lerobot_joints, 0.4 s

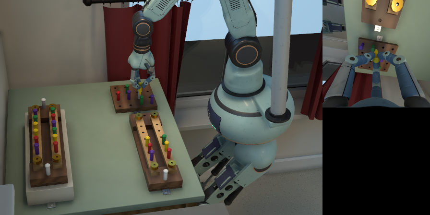R joints 8 7 129 1 35 11, 333 -51 122, 0 -1 -100, 94 -33 0, 7, tips 0 -11 146, 10 5 146, -10 6 146. Torso joints 242. Base. Camera 659 1476 1155, -21 -78 -59, -97 22 5
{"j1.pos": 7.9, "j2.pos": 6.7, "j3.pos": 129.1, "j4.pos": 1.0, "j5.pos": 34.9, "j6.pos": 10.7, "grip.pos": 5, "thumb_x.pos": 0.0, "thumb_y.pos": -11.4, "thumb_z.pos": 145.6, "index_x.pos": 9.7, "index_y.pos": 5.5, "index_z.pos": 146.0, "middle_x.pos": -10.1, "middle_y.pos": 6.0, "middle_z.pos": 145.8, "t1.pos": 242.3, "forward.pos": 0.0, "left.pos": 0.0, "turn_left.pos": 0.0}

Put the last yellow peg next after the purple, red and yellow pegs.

{"j1.pos": -7.1, "j2.pos": 7.7, "j3.pos": 127.4, "j4.pos": -2.1, "j5.pos": 35.4, "j6.pos": 26.6, "grip.pos": 0, "thumb_x.pos": 0.0, "thumb_y.pos": -0.1, "thumb_z.pos": 140.3, "index_x.pos": -5.2, "index_y.pos": -3.0, "index_z.pos": 136.6, "middle_x.pos": 4.8, "middle_y.pos": -2.6, "middle_z.pos": 136.6, "t1.pos": 242.3, "forward.pos": -0.2, "left.pos": 0.0, "turn_left.pos": 0.0}
